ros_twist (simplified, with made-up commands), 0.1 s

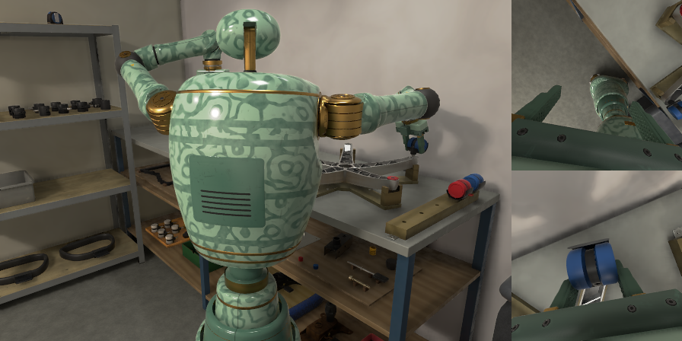R 632 -505 133, 22 -24 -94, -72 -70 1, 53. L 402 225 323, 0 0 -100, -3 -100 0, 110. Base. Camera -920 -275 495, 92 24 -29, 25 -97 -2

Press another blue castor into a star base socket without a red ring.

right_twist: {linear: {x: 0.006, y: -0.006, z: -0.058}, angular: {x: 0.00, y: 0.00, z: 0.00}}
right_gripper: {position: 0.043}
left_twist: {linear: {x: 0.000, y: 0.000, z: 0.000}, angular: {x: 0.00, y: 0.00, z: 0.00}}
left_gripper: {position: 0.110}
cmd_vel: {linear: {x: 0.000, y: 0.000}, angular: {z: 0.00}}
